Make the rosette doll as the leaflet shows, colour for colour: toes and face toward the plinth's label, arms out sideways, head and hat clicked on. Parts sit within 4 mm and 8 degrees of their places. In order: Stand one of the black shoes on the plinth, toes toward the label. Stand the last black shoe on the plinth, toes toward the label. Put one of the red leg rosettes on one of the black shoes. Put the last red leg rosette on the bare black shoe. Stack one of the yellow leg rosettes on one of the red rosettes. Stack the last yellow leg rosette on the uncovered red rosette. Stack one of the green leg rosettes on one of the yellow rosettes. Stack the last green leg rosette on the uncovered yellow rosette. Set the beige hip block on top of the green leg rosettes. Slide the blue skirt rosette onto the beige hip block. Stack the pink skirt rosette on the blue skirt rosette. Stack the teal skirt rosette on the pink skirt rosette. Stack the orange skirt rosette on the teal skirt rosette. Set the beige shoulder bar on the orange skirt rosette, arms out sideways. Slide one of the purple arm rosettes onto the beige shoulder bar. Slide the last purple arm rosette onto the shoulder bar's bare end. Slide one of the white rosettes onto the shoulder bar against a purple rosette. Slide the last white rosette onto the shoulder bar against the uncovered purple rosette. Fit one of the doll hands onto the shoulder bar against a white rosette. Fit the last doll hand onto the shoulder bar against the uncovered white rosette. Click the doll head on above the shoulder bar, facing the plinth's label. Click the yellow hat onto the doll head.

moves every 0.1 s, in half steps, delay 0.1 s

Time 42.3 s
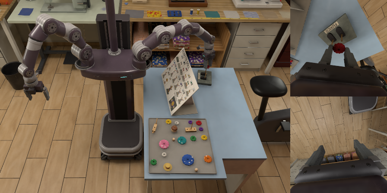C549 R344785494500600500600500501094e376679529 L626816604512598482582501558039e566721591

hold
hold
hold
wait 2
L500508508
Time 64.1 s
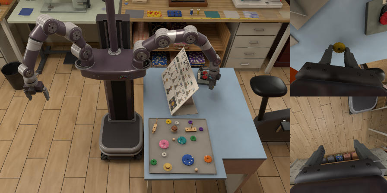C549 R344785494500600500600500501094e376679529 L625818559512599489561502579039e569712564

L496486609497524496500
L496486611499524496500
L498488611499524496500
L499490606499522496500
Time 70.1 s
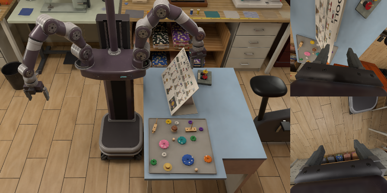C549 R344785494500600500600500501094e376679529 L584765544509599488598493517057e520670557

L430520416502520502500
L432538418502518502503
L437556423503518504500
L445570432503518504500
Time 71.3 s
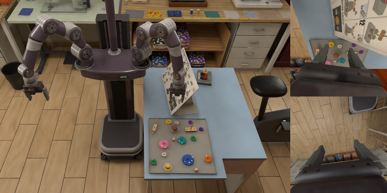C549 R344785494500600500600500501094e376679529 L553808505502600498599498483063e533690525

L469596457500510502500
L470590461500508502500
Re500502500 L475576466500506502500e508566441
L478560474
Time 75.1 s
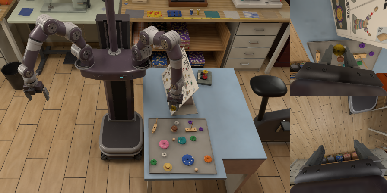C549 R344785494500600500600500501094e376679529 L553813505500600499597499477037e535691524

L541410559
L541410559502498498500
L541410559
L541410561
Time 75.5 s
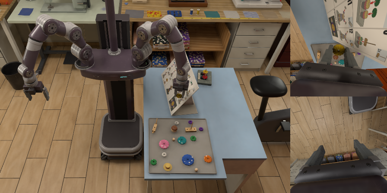C549 R344785494500600500600500501094e376679529 L561795517501600498597498478037e530679539

L543412563
L548416564
L550420565502498500500
L553426569
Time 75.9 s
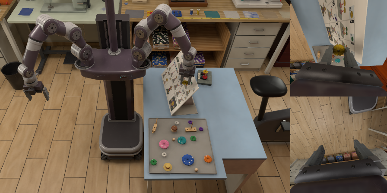C549 R344785494500600500600500501094e376679529 L572776532501600498598498478037e524672550

L560432571502498500500
L567446576502498500500
L574464581504496499500
L576496580
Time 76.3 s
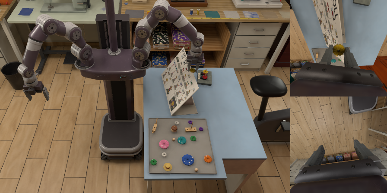C549 R344785494500600500600500501094e376679529 L585766547501600499598498480037e526671556

L574524581502498498500
L567548576502498498500
L560564575
L553576571502498500500
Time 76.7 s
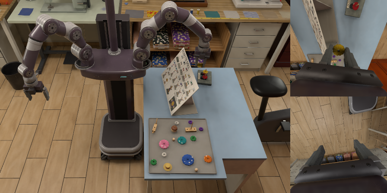C549 R344785494500600500600500501094e376679529 L597774560501600499598498481037e540678561

L548582566
L545586562500498500500
L543588559
L540590557
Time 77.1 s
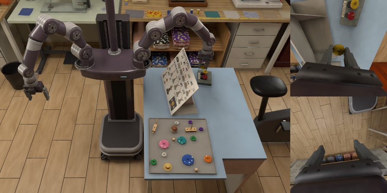C549 R344785494500600500600500501094e376679529 L607792573500600498598500482037e554690568

L540592557502498500500
L538588557
L538584555
L535570550
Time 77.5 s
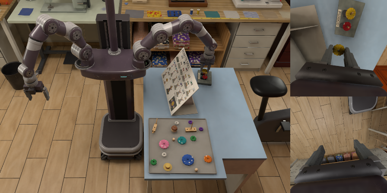C549 R344785494500600500600500501094e376679529 L615810585499600498598501483037e565706575

L528554539
L518534529
L512520518
L504510509
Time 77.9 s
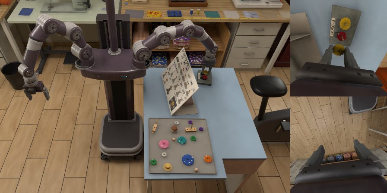C549 R344785494500600500600500501094e376679529 L620818591500600499598500483037e569716579

L500504502500498500500
L498498500
hold
L498498500
hold
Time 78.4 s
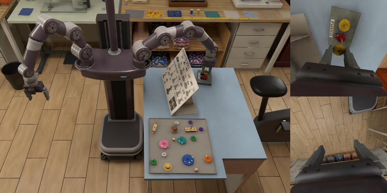C549 R344785494500600500600500501094e376679529 L620819591500600499599500484037e569716579

hold
L498498498
hold
L498498498
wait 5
L506504511
L513508522
L513510526
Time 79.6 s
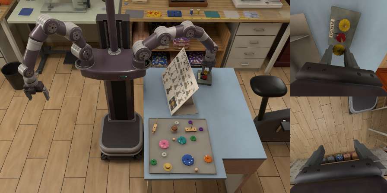C549 R344785494500600500600500501094e376679529 L621820593499600498599500483037e570719581

L510508520
L504508511
L501510504
L500512500
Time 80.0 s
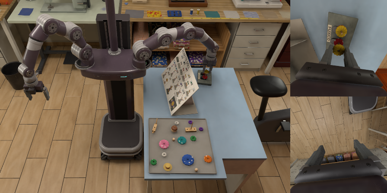C549 R344785494500600500600500501094e376679529 L623822596500600498599500484037e570722582

L498514498
L498526498
L498540498
L498542500
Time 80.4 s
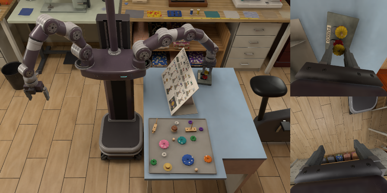C549 R344785494500600500600500501094e376679529 L623827596499600498599500484037e571727582

L498532500
L498516500
hold
hold
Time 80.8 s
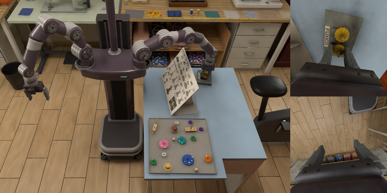C549 R344785494500600500600500501094e376679529 L623832596500600499599500484037e572730583

hold
L500500498500500500514
L500500498500500500511
hold
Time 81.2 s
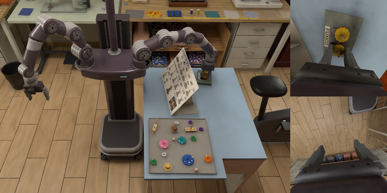C549 R344785494500600500600500501094e376679529 L623833596500600499599500484052e572730583

L498496500
L498494500
L498484500
L498468498
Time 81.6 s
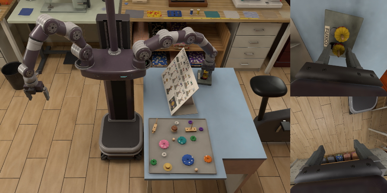C549 R344785494500600500600500501094e376679529 L623831596500600499599500484048e572729583

L496442491500502498500
L492420479502506498500
L483408459502512498500
L475408436502516498500
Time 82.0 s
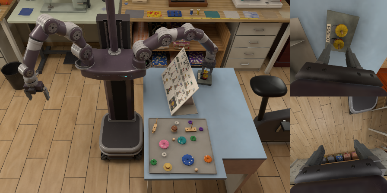C549 R344785494500600500600500501094e376679529 L621817592502600499598498479048e568715579

L469414421501520496500
L470420414501522496503
L468424415499522496500
L468424415499522496500
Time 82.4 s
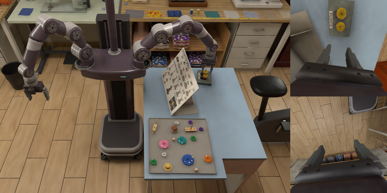C549 R344785494500600500600500501094e376679529 L616802577505600500594495467051e560698569

L468424413501522496500
L468424413501524496500
L468424413501524496500
L467426411501524496500
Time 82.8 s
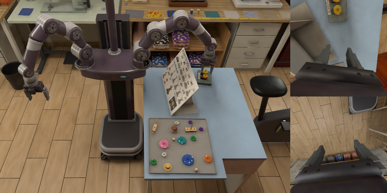C549 R344785494500600500600500501094e376679529 L610787560509600501587492452051e549685559

L463432408502524498500
L458438405504526497503
L454448403504530497500
L449456400501532496500
